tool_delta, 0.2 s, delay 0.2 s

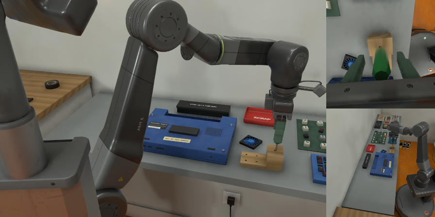R 304 498 752, 0 100 0, -28 0 -96, 60. Base. Camera 1438, -3 47 88, 100 5 0

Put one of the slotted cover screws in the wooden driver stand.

R494501425500501500500 B500500500
